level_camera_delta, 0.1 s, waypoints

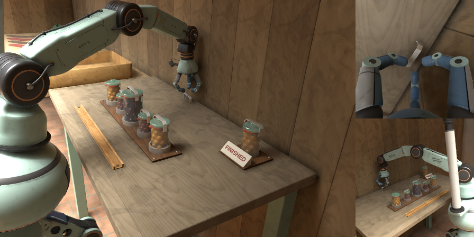R 57 440 1266, 7 100 4, 92 -8 39, 32, tips 0 -23 133, 21 12 133, -21 12 132. Base. Camera 491, 1 42 91, 100 -2 0

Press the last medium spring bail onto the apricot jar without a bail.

R500506501501501499501t500498499i500500500m500500500 B500501500
